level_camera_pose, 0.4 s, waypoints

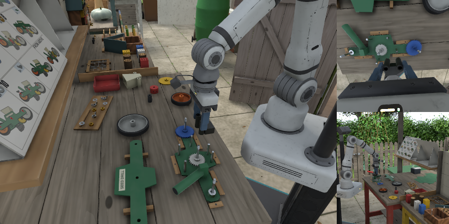R 104 435 575, -1 100 1, -24 -1 97, 53. Base. Camera 568, 0 57 82, 100 0 0
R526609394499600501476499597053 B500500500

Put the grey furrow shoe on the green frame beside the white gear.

R535614383500600500478500597043
